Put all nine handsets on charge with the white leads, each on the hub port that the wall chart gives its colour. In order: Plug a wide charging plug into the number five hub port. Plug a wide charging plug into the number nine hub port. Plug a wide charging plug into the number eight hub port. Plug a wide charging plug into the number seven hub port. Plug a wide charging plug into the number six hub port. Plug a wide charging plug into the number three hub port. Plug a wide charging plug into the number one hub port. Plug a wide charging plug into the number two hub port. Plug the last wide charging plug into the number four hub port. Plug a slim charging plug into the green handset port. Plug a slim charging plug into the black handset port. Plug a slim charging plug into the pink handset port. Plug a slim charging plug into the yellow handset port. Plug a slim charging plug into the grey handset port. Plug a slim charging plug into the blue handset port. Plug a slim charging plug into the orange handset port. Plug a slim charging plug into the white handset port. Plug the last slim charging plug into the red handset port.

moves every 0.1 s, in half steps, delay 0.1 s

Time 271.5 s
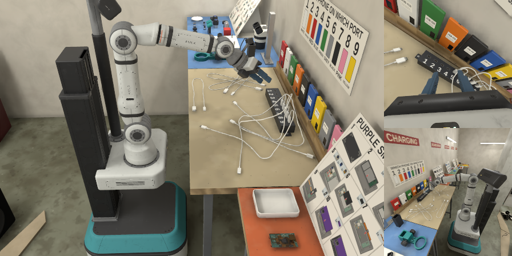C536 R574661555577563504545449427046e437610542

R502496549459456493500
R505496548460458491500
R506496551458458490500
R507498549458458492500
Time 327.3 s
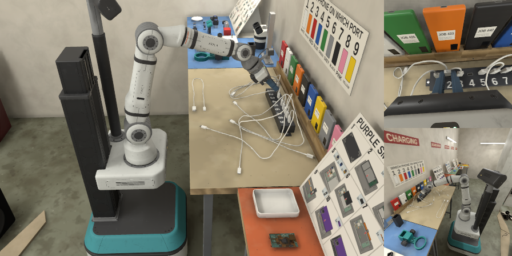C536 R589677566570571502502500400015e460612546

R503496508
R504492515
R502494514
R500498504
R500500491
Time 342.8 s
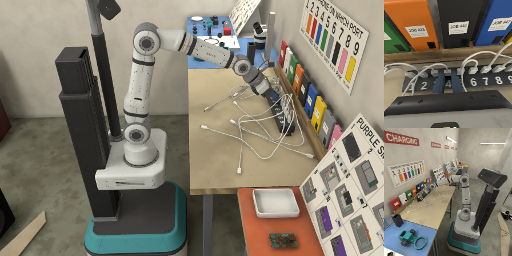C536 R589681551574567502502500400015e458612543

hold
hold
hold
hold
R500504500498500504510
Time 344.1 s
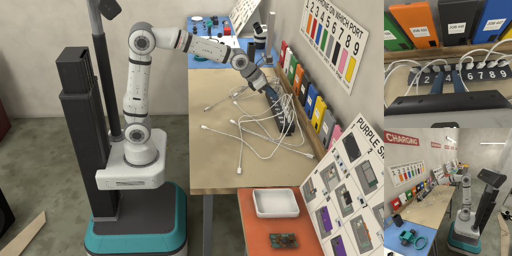C536 R583675550570572502501501400021e454611543

R429438484516518538500
R436454481521522547500
R443466477522524549500
R446476469521524551500
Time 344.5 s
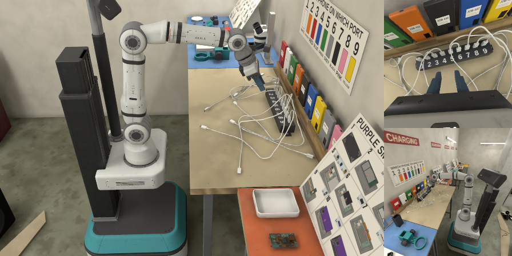C536 R567663546544590504484513402040e448610542

R447482466521524551500
R448490464521524551500
R449496462521524551500
R451502458524524550500
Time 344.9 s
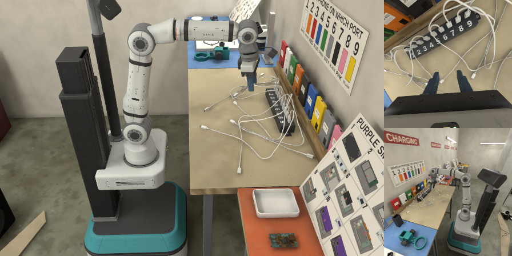C536 R557660539515598512465517408042e455611541

R451508458524524550500
R452518459521524551500
R455530463521524551500
R459542469521524551500
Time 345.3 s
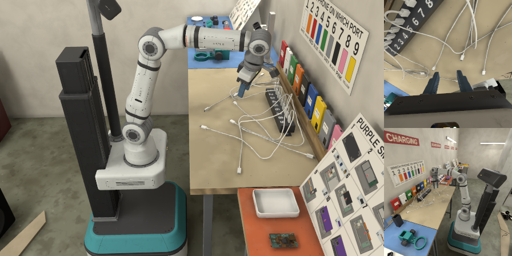C536 R547662531484594528443514419042e465614536

R465556476521524551500
R472570485519520546500
R480580491515516535500
R486574498510510522500
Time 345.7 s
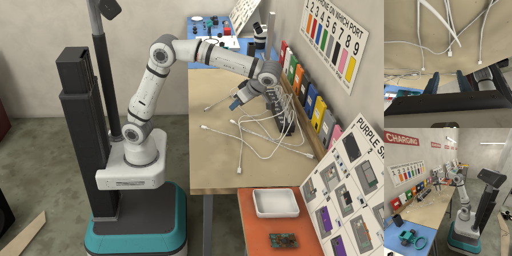C536 R540675526459579546428503431042e475618530

R494558499504506511500
R497538501501502503500
hold
R500504500
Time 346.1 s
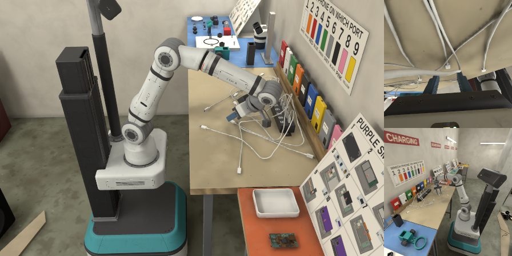C536 R539687526455574550425500434042e480620527

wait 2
R498502499500500500477
R498506499499500497500
R498510499
R500510500498500499500
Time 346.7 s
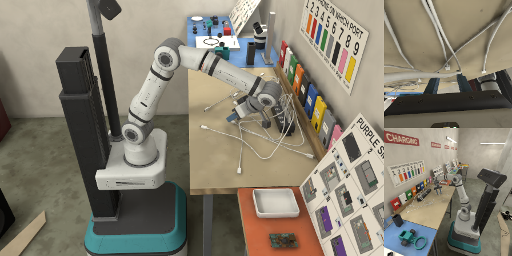C536 R538687526456575550425500434036e480620527

R500510500
R500510500
R500512500
R500512500
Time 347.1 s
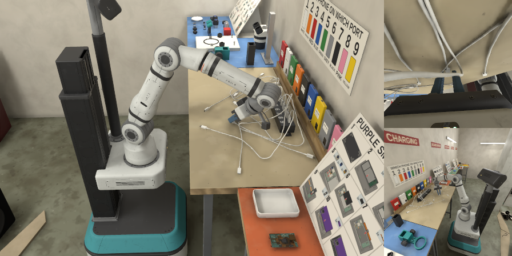C536 R538689526456575549425500434019e480620527

R500512500
R500500500
hold
hold
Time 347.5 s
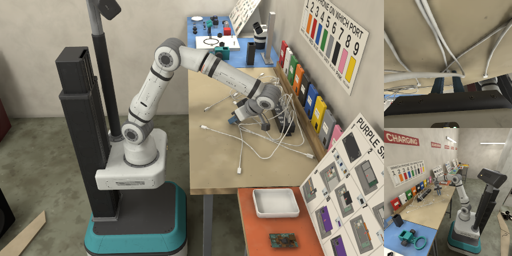C536 R539691526456575549425500434019e480620527

hold
hold
hold
R500500500500500500481
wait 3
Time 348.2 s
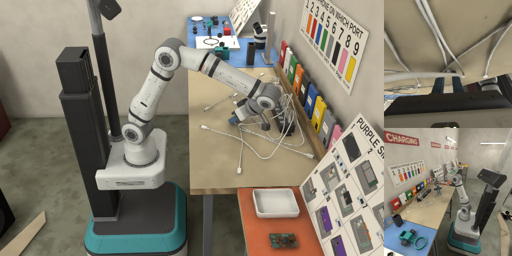C536 R539691526456575549425500434013e480620527

hold
hold
R498498499
R498486499
R500474500
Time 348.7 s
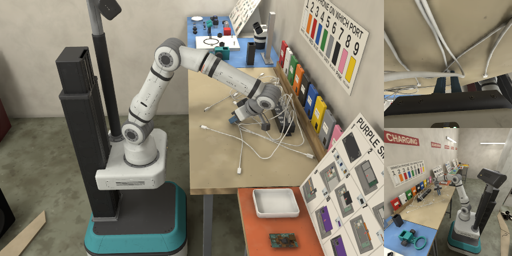C536 R538690526456575549425500434011e480620527

R500478500
hold
hold
hold
